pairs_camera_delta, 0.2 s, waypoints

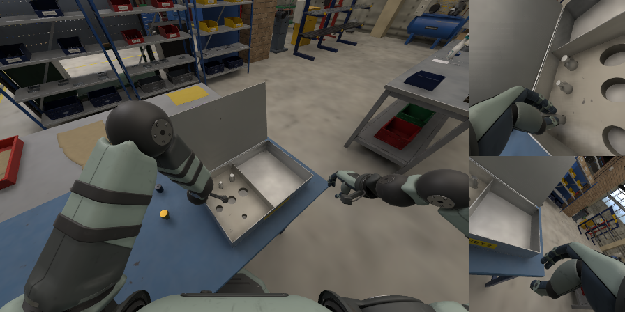R 347 117 541, 0 65 76, 1 -76 65, 31, tips 12 17 105, 20 61 105, 6 61 105, -8 34 55. L -113 152 686, -6 63 77, 4 78 -63, 7, tips 13 -30 105, 20 -47 105, 5 -52 106, -8 -36 47. Base. Head 0 49. Camera 683, 0 -66 -75

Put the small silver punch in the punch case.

R: position x=-1 y=+0 z=+0 grip=-1 thumb thumb_x=+0 thumb_y=+0 thumb_z=+0 index index_x=+0 index_y=+0 index_z=+0 ring ring_x=+0 ring_y=+0 ring_z=-1 | L: position x=+0 y=+4 z=+4 rotation rx=-0.4 ry=+0.4 rz=-0.3 grip=-7 thumb thumb_x=+0 thumb_y=-12 thumb_z=-3 index index_x=-2 index_y=+4 index_z=-1 middle middle_x=+0 middle_y=+9 middle_z=-4 ring ring_x=+0 ring_y=+1 ring_z=+1 | base forward=+0 left=+0 turn_left=+0.0
